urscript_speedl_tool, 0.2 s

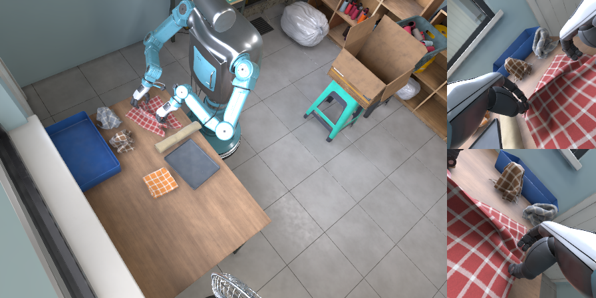R -262 1485 1080, 3 100 2, -80 3 -60, 42, tips 15 18 124, 21 76 125, 4 76 125. L -131 1430 945, -5 100 -4, 81 7 58, 0, tips 16 -47 123, 20 -60 124, 4 -43 121. Base. Camera 1505, 12 87 48, 99 -13 0

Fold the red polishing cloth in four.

speedl(in_tool([-0.001, -0.003, 0.037, -0.03, 0.00, 0.00]), a=5) # right
rq_move(142) # right
set_thumb([0.000, 0.000, 0.000]) # right
set_index([0.000, 0.000, 0.000]) # right
set_middle([0.000, 0.000, 0.000]) # right
speedl(in_tool([0.000, 0.000, 0.000, 0.00, 0.00, 0.00]), a=5) # left
rq_move(255) # left
set_thumb([0.000, 0.000, 0.000]) # left
set_index([0.000, 0.000, 0.000]) # left
set_middle([0.000, 0.000, 0.000]) # left
set_base([0.000, 0.000, 0.00])
